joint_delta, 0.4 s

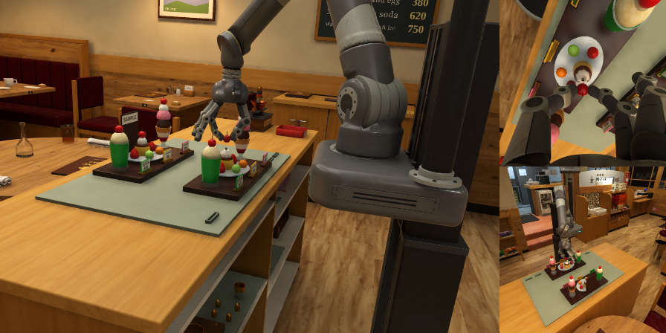R joints 55 26 18 108 -25 55 -71, 461 -330 151, 2 -1 -100, 91 42 1, 17, tips 0 -21 175, 30 95 176, 0 19 178, -30 98 175. Torso joints 784. Base. Camera 127 943 444, 19 -94 -29, -97 -21 7

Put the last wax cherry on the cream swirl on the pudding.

R496501499515503481512485t500507497i500500500m500489496r500500500
